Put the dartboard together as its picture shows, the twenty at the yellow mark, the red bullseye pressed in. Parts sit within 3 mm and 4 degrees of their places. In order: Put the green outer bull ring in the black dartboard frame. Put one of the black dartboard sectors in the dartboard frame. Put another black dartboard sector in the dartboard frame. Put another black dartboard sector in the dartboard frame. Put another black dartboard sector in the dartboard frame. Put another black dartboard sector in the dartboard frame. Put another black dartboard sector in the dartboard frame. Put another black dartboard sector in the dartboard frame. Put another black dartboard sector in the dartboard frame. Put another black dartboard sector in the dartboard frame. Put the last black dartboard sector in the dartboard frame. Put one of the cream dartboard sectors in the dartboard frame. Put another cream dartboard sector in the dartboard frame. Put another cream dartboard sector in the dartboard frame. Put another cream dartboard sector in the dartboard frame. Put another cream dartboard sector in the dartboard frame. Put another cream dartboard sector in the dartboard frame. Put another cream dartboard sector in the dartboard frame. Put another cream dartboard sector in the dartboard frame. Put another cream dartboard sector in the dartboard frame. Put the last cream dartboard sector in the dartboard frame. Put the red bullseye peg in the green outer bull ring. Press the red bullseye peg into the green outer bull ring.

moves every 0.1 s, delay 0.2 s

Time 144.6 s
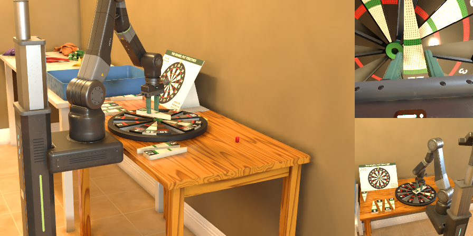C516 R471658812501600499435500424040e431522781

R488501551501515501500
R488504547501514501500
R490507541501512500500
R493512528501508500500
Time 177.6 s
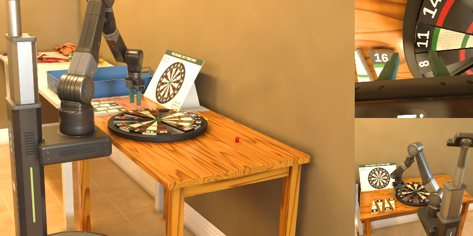C516 R446662864501600500557500418054e412530817

R452500518501505501500
R453501518501504501500
R454504517500504501500
R458507515500504501500
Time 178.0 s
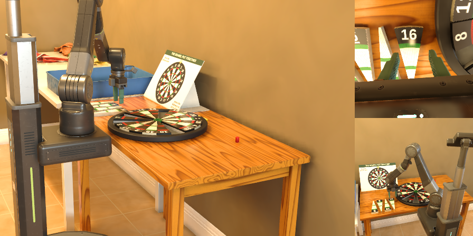C516 R424662872501600500551500414054e400530820

R470512511500503500500
R483515506
R493510502
R498503499
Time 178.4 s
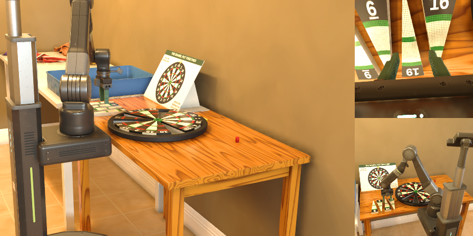C516 R407666878501600499546499411054e391533825

hold
hold
hold
hold
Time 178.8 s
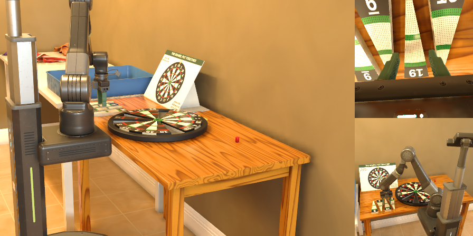C516 R405668879500600499546499411054e390534827

R500505499
R500510499
R500511499
R500510499
R500508499
R500505499
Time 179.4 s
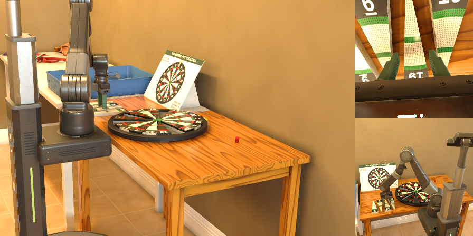C516 R405672879500600500546499411054e390536829

hold
R499501499
R499500499501500500477
hold
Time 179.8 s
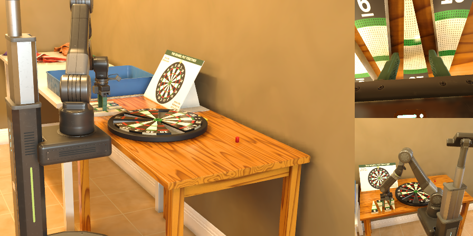C516 R405674879500600500546499411054e390538831

hold
hold
hold
hold
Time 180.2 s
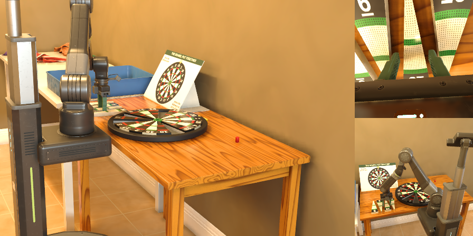C516 R405674879500600500546500411043e390537831

R500498499500500500490
R500490499500500500490
R500480498
R503472492500501500500
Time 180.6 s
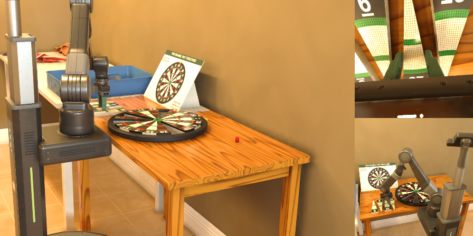C516 R405674879500600500546500411040e390537831

R508468485500502500500
R516473473500503500500
R522483461500505500500
R526491455500506500500
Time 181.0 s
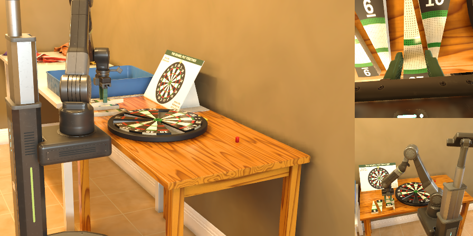C516 R408661875500600501544500410040e392530821

R527496453499506500500
R528499452499507500500
R528500452500507500500
R527500453500506499500
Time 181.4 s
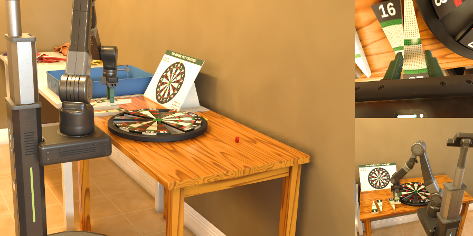C516 R420658855500600500536500407040e397523808

R527500453500506499500
R528500453500507499500
R528501453499507499500
R526503455499506500500
